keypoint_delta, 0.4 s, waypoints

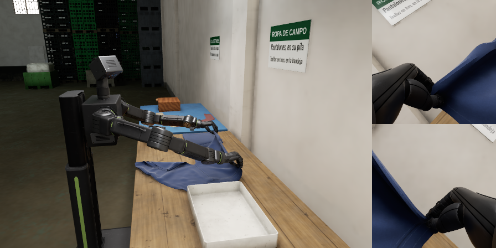R 268 589 1260, 57 80 20, 75 -60 26, 0, tips 11 33 105, 19 41 105, 4 44 106, -11 38 103, -23 40 92. L 194 548 1681, 65 75 -12, -74 66 15, 0, tips 14 -30 105, 18 -42 105, 4 -42 106, -10 -39 102, -23 -40 91. Base. Camera 1470, 0 28 96, 100 1 0

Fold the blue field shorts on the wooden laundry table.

R528529506481512492483515493t506534481i496480489m500489494r500500500l500500500 L512499496497502499497503499t504466481i497521490m500510494r500500500l500500500 B500500500
